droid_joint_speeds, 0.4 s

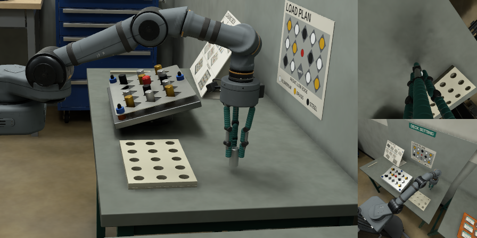R joints 42 -28 57 47 -27 90 -33, 657 -225 881, 0 0 -100, -13 -99 0, 24. Torso joints 696. Base. Camera 222 -1640 1483, 18 93 -33, 98 -18 5

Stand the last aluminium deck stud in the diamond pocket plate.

[0.18, -0.48, -0.59, 0.61, 0.04, -0.10, 0.34, 0.88, 0.000, 0.000, 0.000, 0.000]
